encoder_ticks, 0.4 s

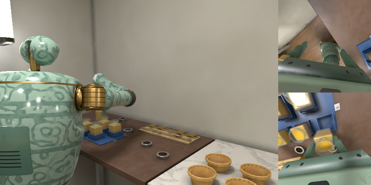R joints 88 25 -64 83 128 -139 -31, 565 -150 113, 0 0 -100, 68 73 0, 56. L joints 92 48 -65 107 144 -140 113, 482 236 153, 0 -1 -100, 0 -100 1, 110. Torso joints 271. Base. Camera -772 -491 435, 99 7 -14, 6 -100 -2
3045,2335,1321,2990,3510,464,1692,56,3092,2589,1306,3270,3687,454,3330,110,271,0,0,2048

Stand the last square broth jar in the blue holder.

3035,2296,1315,3019,3512,460,1730,46,3094,2590,1306,3272,3688,454,3331,110,270,0,0,2048
